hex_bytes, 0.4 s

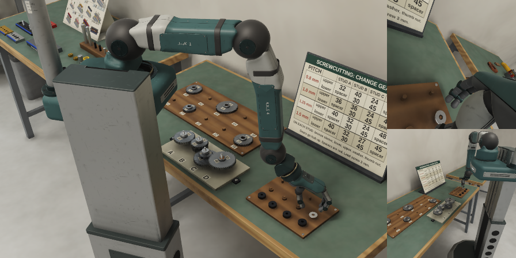R 259 1127 1193, 1 100 0, 96 -1 -26, 40, tips 15 19 124, 24 74 126, 7 74 125. Base. Camera 1173, -5 56 83, 100 9 0

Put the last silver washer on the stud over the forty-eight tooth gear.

7D88378347FC7F8808951800800800800800800800800800800800800
